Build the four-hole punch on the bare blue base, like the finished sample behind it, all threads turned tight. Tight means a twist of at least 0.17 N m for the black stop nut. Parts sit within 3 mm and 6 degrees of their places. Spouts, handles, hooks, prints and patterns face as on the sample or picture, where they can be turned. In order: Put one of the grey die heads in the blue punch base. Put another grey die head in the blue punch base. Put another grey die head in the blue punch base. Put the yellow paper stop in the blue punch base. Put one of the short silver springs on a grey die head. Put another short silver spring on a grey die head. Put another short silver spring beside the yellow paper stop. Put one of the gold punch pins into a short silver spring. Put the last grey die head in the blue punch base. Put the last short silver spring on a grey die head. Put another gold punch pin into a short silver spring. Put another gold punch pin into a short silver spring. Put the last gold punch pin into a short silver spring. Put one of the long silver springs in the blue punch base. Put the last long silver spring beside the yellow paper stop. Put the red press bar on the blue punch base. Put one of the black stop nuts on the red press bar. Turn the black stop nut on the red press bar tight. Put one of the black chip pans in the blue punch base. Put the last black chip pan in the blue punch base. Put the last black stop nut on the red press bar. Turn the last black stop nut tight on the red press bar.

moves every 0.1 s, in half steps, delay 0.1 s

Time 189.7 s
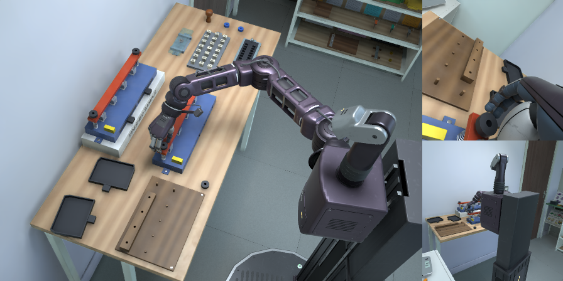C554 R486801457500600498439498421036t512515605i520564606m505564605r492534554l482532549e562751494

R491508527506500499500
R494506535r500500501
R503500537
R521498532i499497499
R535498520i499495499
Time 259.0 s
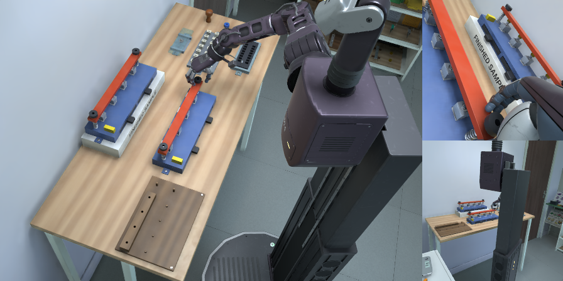C554 R514802532500600499403500474039t512515605i520564605m506568606r491534555l482533550e583718518

R507498532
R521500528i499498500
R534500512i499496500m500499500
R540500495i499494500
R535500474i500493500
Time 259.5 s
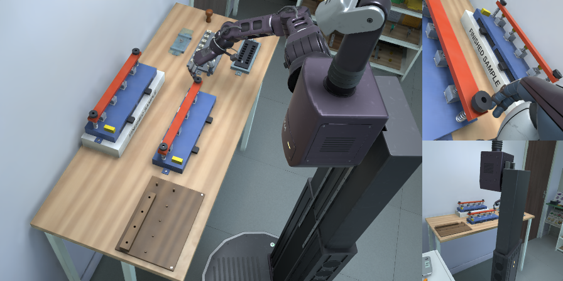C554 R517802539500600500403500475039t512515605i519568606m506564605r491534555l482533550e585719517

R523498461
R515500452
R505502452i502501500
R489502449i501502500m503507502
R469502456i501502500m503513503
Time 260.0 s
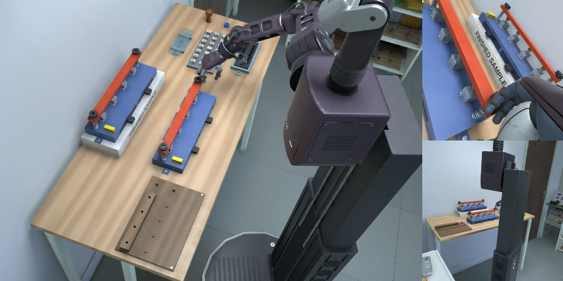C554 R523802532500600500403499476029t512515605i520561605m504552602r491534555l482533550e590715518

R453500477i500502500m502517504
R451500503m501515502
R468500521m500506501
R485500528m499498500
R493498529m499495499
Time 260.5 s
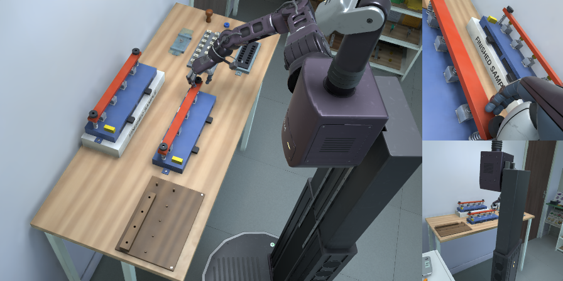C554 R514802531500600499403500474039t512515605i520563605m507569606r491534555l482533550e583717518

R497496530m499495499
R507498530
R521500528e510516492
R534500514
R540500493i499495499
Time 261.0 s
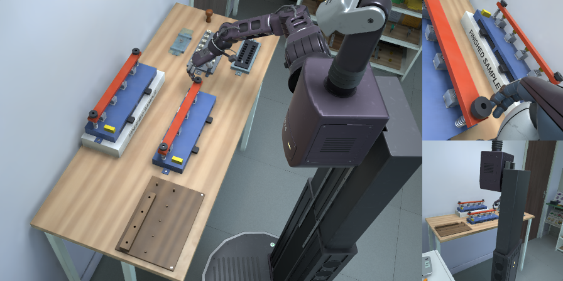C554 R516802539500600499403500474039t512515605i520567606m505564605r491534555l482533550e584720517

R533498473i500494499
R524498460i501494500
R515498452
R505500450i502502501
R489502449i501503500
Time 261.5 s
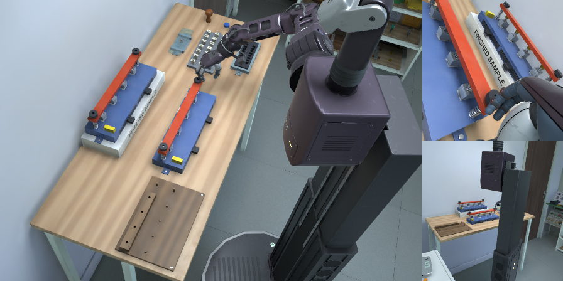C554 R523801534499600500403499476031t512515605i519560605m503556603r491534555l482533550e591715518

R471504456m503512503
R457504478m502516504
R453504502i500501500m501514503
R460500519
R474498522m499499500
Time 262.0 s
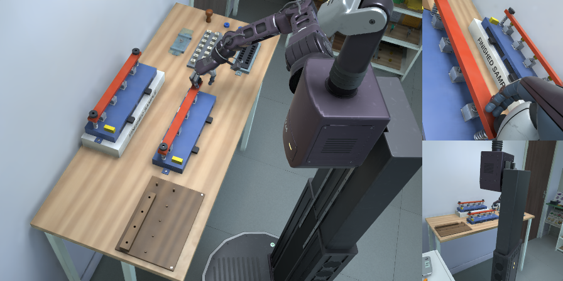C554 R515802529500600500403500474038t512515605i520563605m506568606r491534555l482533550e583716519

R488498512m499496499
Rm499495499
R498498498
hold
Rm500499500
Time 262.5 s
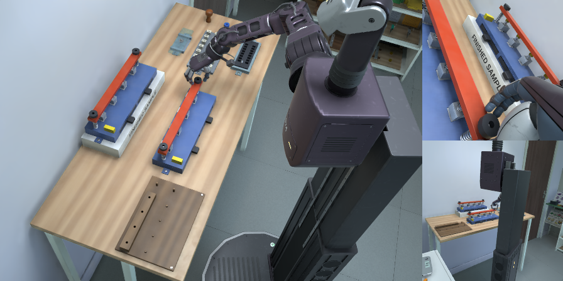C554 R512802532500600500403500474037t512515605i520563605m505564605r491534555l482533550e581717518

R501500506
R504498523
R510498532
R520498534
R531500522
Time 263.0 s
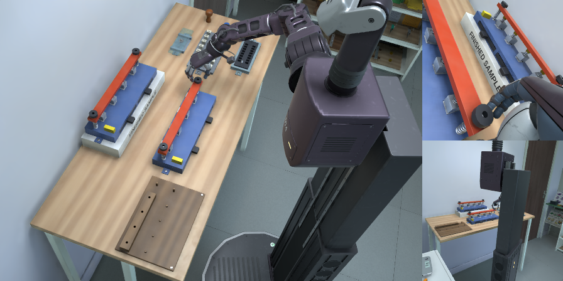C554 R514802537500600499403500474037t512515605i520565605m505564605r491534555l482533550e582719518

R538500503
R535500484i500496500
R526498468
R518500456500498500500
R510500453e521494498
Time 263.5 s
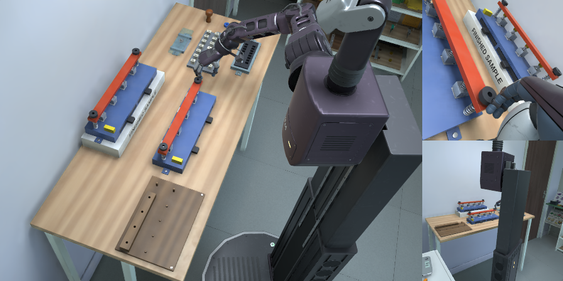C554 R522802537500600500403500475034t512515605i518559605m505563605r491534555l482533550e588716518

R498502453i502504501e510496500
R484504452i501503500m503507502e495492503
R468506466m502510503e477498506
R455504488m502513504
R457502511m501511502
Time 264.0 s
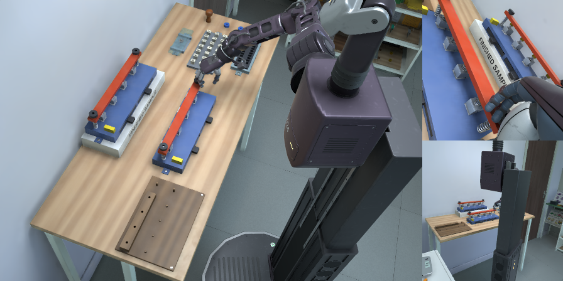C554 R519802527499600500403499474035t512515605i520564605m506561605r491534555l482533550e586715519

R469500525m500508501
R483500529m499503500
R491498529m499497499
R499496528m499495499
R511498530i499499500m499495499
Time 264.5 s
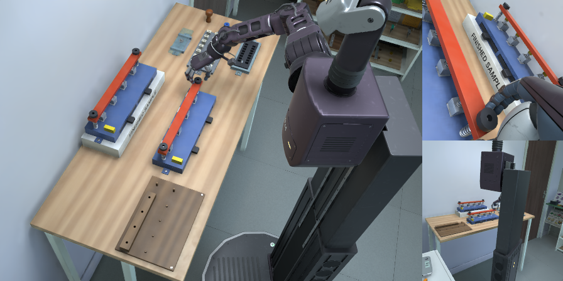C554 R513802535500600500403500474039t512515605i521565605m506567606r491534555l482533550e582719518

R524498525
R537500511i499496500
R538500491
R531498473i500495500
R522498459
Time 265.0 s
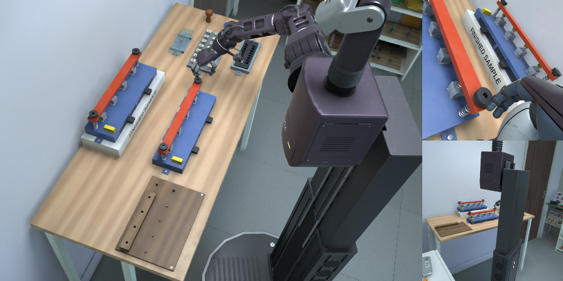C554 R520802539500600500403500475036t512515605i518562605m505564605r491534555l482533550e587718518

R512498455i502501500
R505500452i502503500
R501504447i501503500m501504502
R488504453m502508503
R471504466m502508502
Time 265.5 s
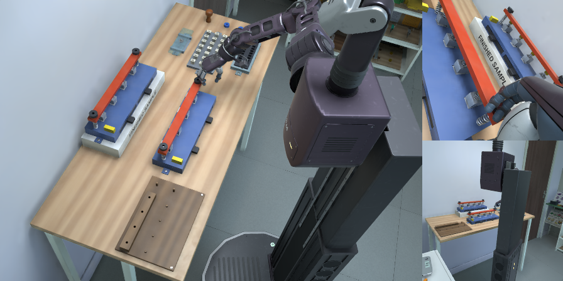C554 R523802528499600500403499474035t512515605i520563605m505561605r491534555l482533550e590713519

R456500484m501502500
R455498500m500499499e467512500
R462496518
R476498534
R486500532500482500500
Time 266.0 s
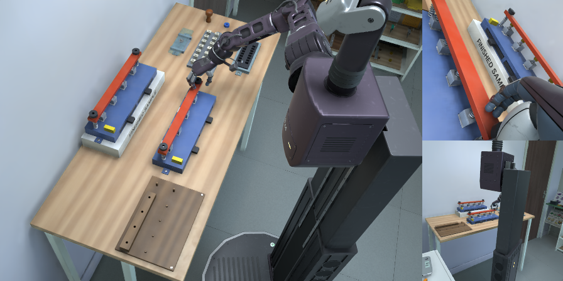C554 R513802528500600500403500474037t512515605i520563605m506564605r491534555l482533550e582716519

R493498517500452500500
R497498504502428500500
R498498498502420500500
R501500496500418500500
R501498496500418498500
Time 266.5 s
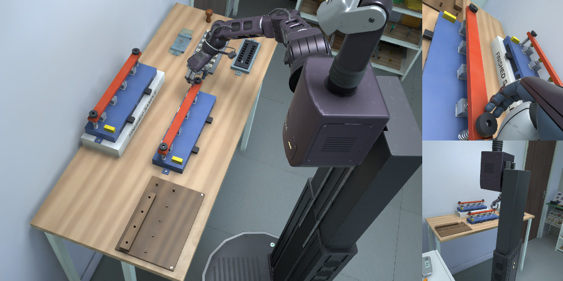C554 R512802532499600500428500430036t512515605i520563605m506564605r491534555l482533550e569725515

R499498496500438498500
R499496496500468500500
R503498496500490500500
hold
hold
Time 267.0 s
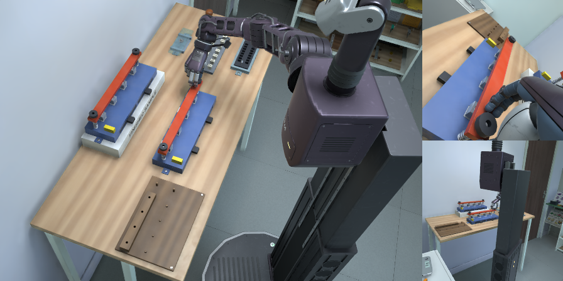C554 R512802532499600500458499409036t512515605i520563605m506564605r491534555l482533550e559727512

hold
hold
R501498496
hold
hold
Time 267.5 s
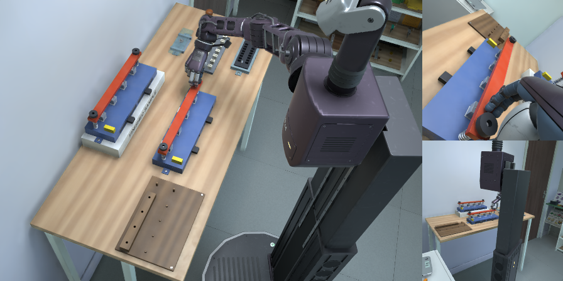C554 R512802532500600500458500409036t512515605i520563605m506564605r491534555l482533550e559727513

Rt500511500i500490500m500489500
Rt501511498i499495499m499496499l501500499
Rt500504500i500496500m500497500l501500500
Rt500501500
R501496496t501515496i499491498m500492498r500500499l500500499
Rt504531487i498483495m499484494r500500497l500500498
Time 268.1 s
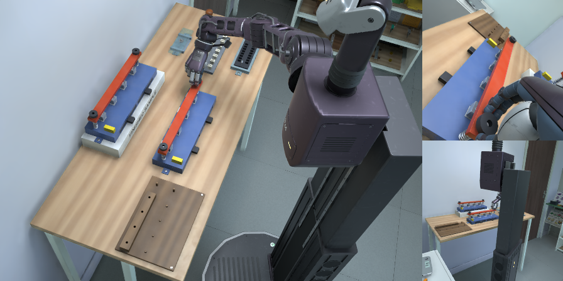C554 R512802532500600500458500409024t513522604i520558605m506559605r491534555l482533550e559727513

Rt506539478i497478491m499480490
Rm499482491l501500498
R503496494500506500500t506538478i497477491m499481491r500500498l501501498
R503496494500514500500t505536481i497478492m498482493r500500498
R503496494500522500500t505535482i497480493m498483493r500500498l500500498
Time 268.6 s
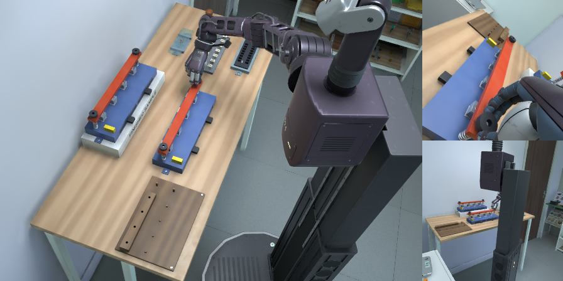C554 R512802532500600500455500411018t512525604i520556605m508556604r491534552l483533547e561726513

R505496495500524500500m496483492r500500498l500500498
R503496494500530500500t506529487i499485495m498487494r500500498
R503496494500538500500t506521492i499489496m499490496r500501498l500501498e540478515
R501496496500546500500t506519493i499490497m500492497r500501498
R503496496500548500500
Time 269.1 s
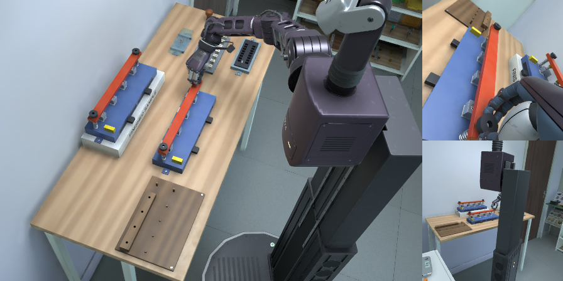C554 R512802532500600500433500426019t510525604i520556605m505556605r492534549l482534544e571722516

R503496494502550500500t506520493i499489497m500491497r500501499l500501499
R501496494502548500500t506526489i498486495m500488495
R501496494500548500500t507528488i498484495m500486494r500501499
R501496496500550500500t507529488r500501499
R501496496500550500500t508529487
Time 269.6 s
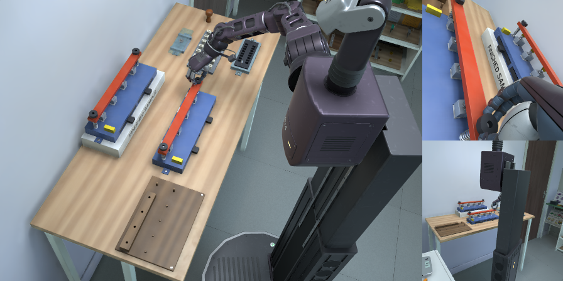C554 R512802532500600500408500461018t510525604i520556605m505556605r492535547l482535543e579715519

R503496494500550500500
R501496494500550500500t508527489i497486495m499487495
R501498494500548500500t509526490
R499498494500548500500t509525490i498487495m500488495
R499496494500548500500t509524490m500489495
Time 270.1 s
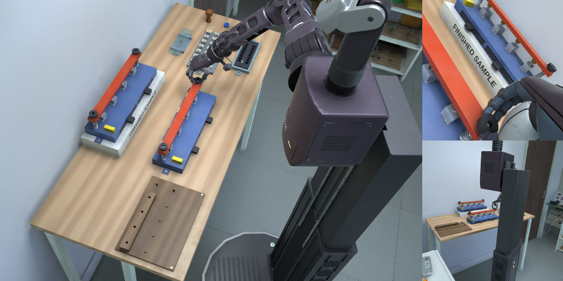C554 R512802532500600500400500504018t510525604i519556605m504556605r492536547l482535543e574705523

R501496496500550500500t509523491i499488496
R501496496502550500500t509524490
R501496496502550498500t509526489i498486495m500488495
R501496496500550498500t509527488
R501496496500548500500t509527488i497485495m500487495
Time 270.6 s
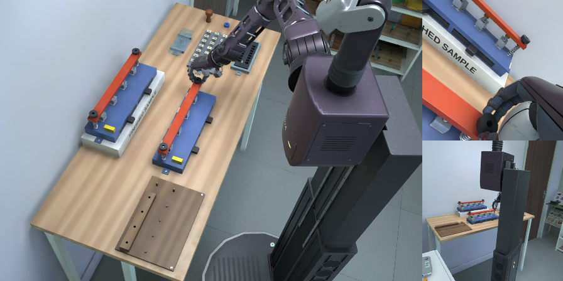C554 R512802532500600500411500546018t511525604i521556605m505556605r492536547l482535543e569702523

R501496494500548500500m499487494
R501496494500550500500
R501496496500550500500
R501496496500550500500
R499496496500548500500
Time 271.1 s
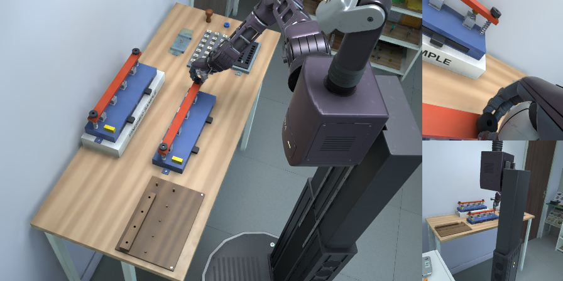C554 R513802531500600500439500579018t511525604i520556605m505556605r492536547l482535543e569706522

R499496496500550500500t509527488i497483494
R501496496502550500500
R499496496502550498500
R499496496500550498500
R501496496500542500500
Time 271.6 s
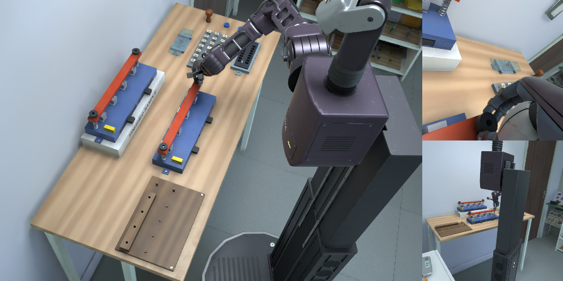C554 R512802531500600500478500598018t511525604i520556605m505556605r492536547l482535543e568715519

R501496496500530500500
R501496496500522500500
R501496496500518500500
R501496496500518500500
R501496496500518500500
